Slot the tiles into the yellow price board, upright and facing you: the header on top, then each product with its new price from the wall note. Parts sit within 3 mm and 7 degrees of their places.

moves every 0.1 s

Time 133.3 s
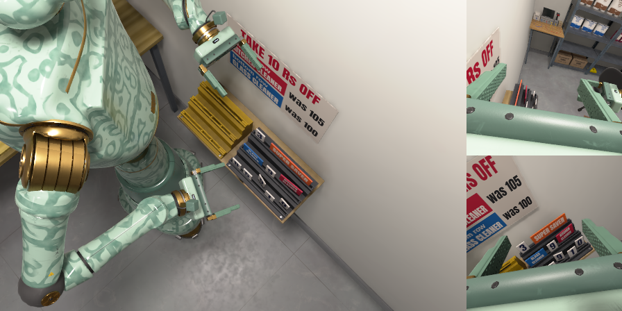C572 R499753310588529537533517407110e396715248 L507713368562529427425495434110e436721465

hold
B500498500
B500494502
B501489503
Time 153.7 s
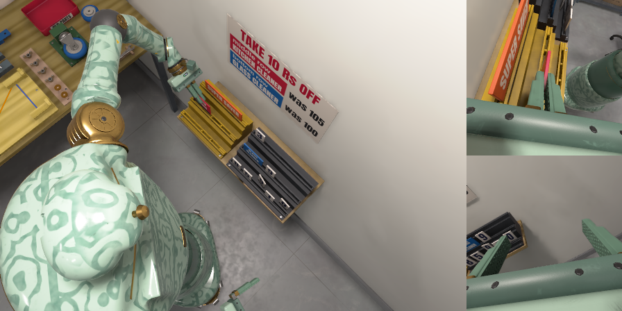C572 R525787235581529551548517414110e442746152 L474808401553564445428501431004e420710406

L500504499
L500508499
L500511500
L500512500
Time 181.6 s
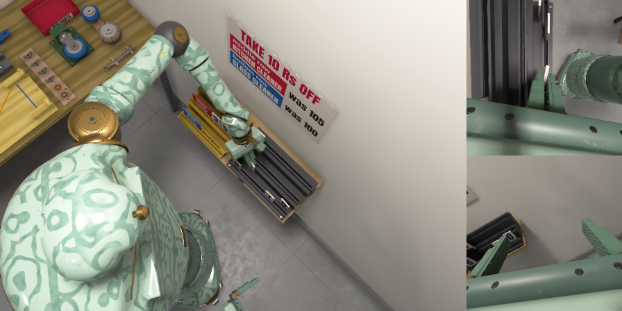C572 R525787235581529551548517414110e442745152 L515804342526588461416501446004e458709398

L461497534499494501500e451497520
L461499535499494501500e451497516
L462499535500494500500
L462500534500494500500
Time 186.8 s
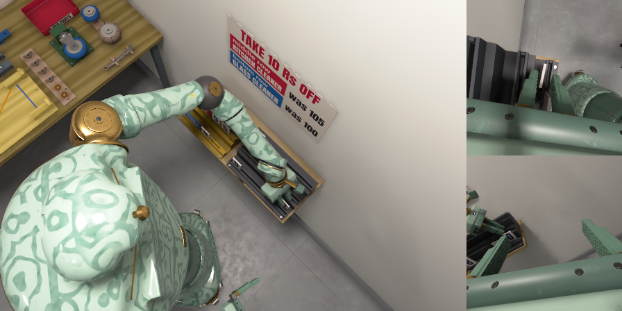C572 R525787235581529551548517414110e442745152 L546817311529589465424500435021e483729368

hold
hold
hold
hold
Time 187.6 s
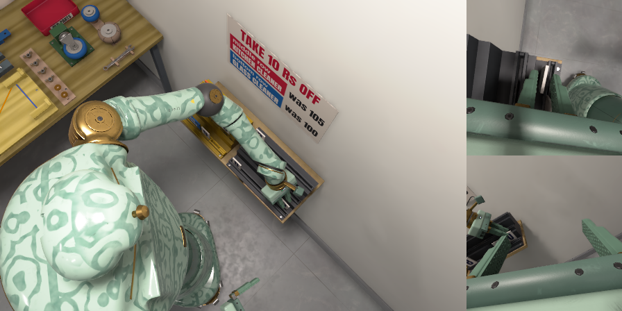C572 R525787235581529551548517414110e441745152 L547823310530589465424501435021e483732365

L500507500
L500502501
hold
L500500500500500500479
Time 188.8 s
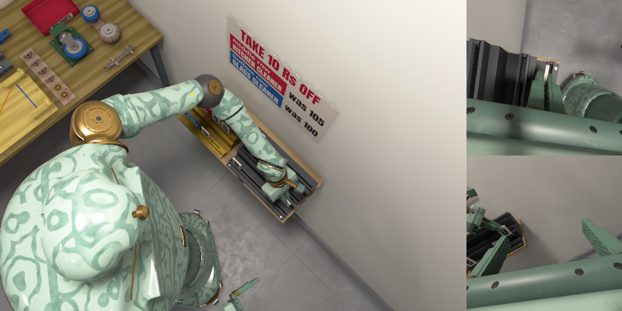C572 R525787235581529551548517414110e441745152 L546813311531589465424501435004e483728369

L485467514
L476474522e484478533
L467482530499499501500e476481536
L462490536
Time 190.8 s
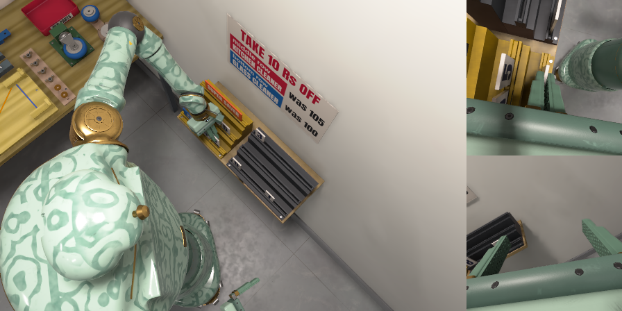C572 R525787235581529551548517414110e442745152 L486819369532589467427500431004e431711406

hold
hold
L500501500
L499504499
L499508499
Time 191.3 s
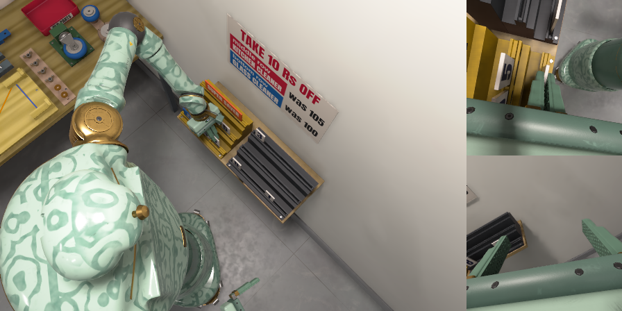C572 R525787235581529551548517414110e442745152 L486819369532589467428500431004e431712406

L499511500
L500511500
L500510500
L500506500500499500500
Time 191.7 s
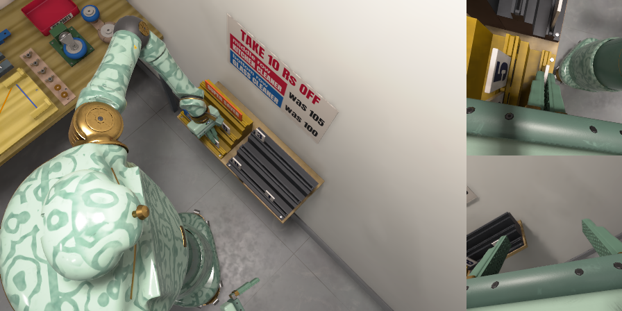C572 R525787235581529551548517414110e442745152 L486824369532589467428500431004e434715405

L500502500
hold
hold
L500500500500500500517
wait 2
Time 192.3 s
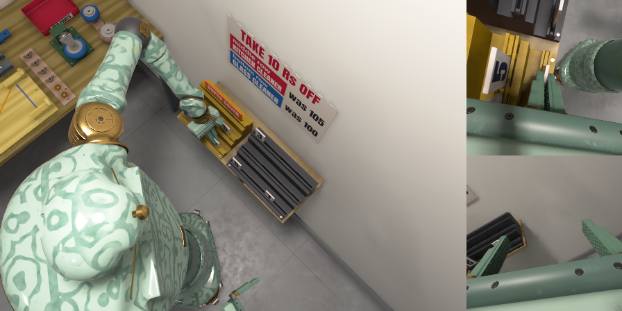C572 R525787235581529551548517414110e442745152 L486825369532589467428500430004e434715405

hold
hold
hold
L499496500
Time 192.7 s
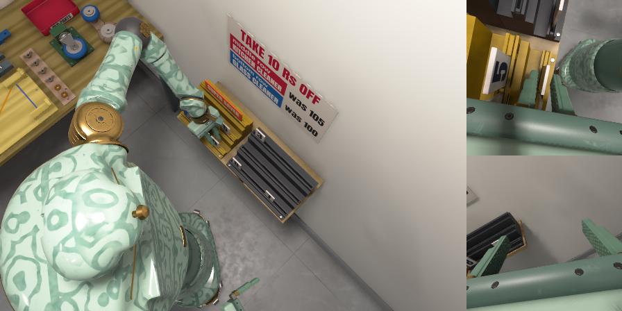C572 R525787235581529551548517414110e442745152 L486825369532589467428500431021e434715404

L499489500
L500481500
L500474500
L497472498
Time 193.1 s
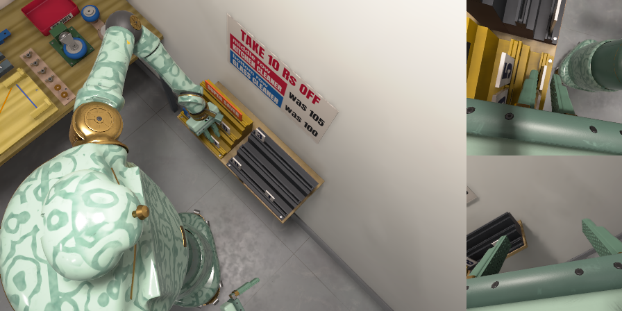C572 R525787235581529551548517414110e442745152 L485816369532589467428501430021e429711406

L492474496
L485479492500500500539
L477484489
L471488486
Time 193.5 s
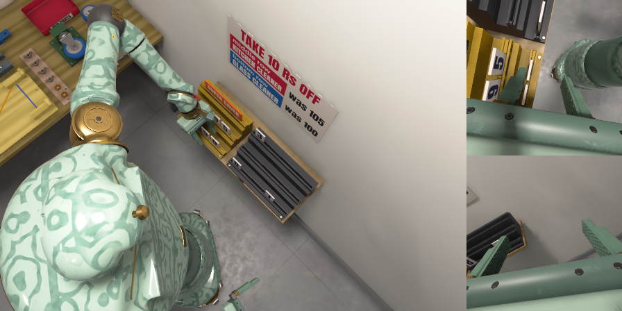C572 R525787235581529551548517414110e442746152 L478807365532589468428501430060e419705407

L467491484
L469494485
L474496487
L482498491
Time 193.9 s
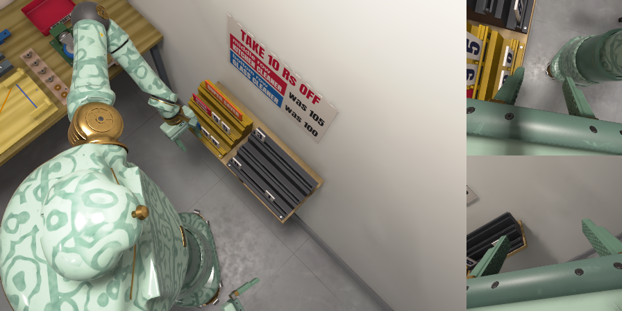C572 R525787235581529551548517414110e442746152 L465805359532589467428501430060e410702406

hold
L498500498
hold
hold
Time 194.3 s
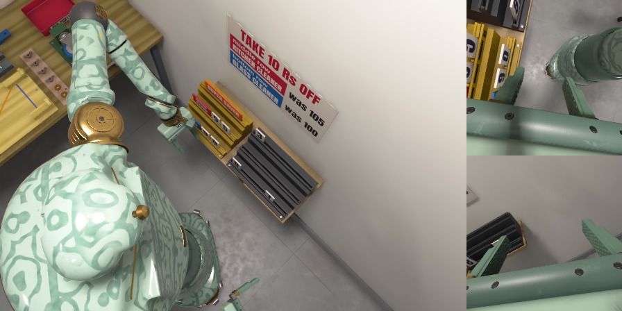C572 R525787235581529551548517414110e442745152 L464805359532589467428501431060e409702406

hold
hold
hold
hold
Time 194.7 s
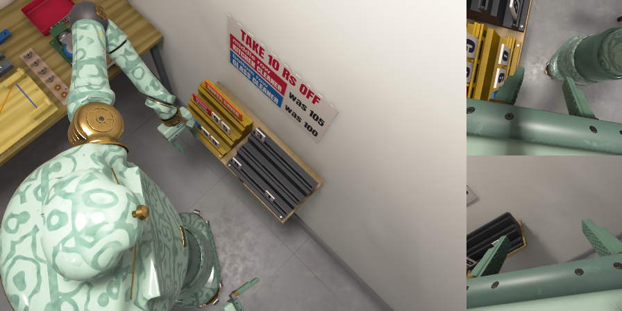C572 R525787235581529551548517414110e442745152 L464805359532589467428500431060e409702406

done
